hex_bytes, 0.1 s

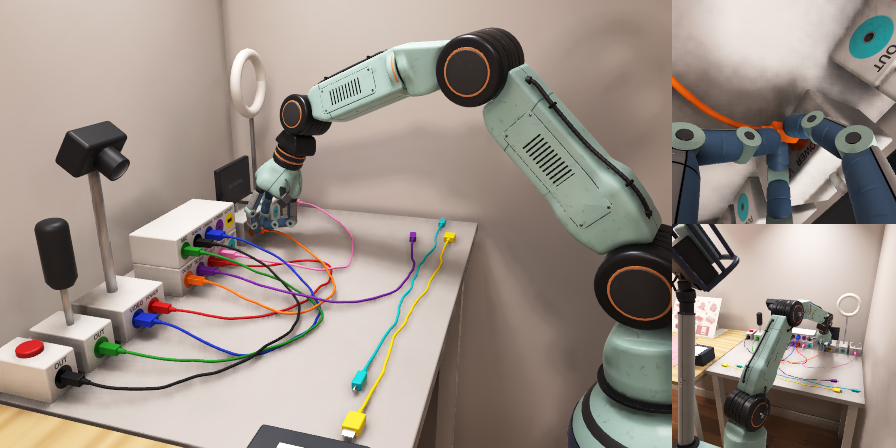R -158 412 1115, -40 91 13, -86 -43 28, 7, tips 0 -11 133, 12 1 145, -11 0 145. Base. Camera 446, -1 35 94, 100 2 0

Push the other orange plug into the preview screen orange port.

8027E07F6800800800FFF800800800800800800800800800800800800
